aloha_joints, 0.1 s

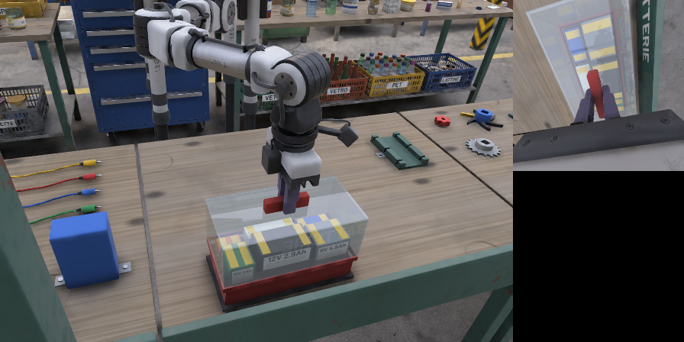R joints 35 97 -88 65 96 -95 -59, 879 -18 970, 0 1 -100, 100 1 0, 16. Torso joints 636. Base. Camera 1349 -242 1413, -76 27 -59, 30 95 4
[0.605, 1.694, -1.540, 1.142, 1.676, -1.650, -1.038, 0.14, 0.636, 0.000, 0.000, 0.000]

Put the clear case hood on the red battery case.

[0.605, 1.686, -1.541, 1.143, 1.670, -1.646, -1.037, 0.00, 0.637, 0.000, 0.000, 0.000]
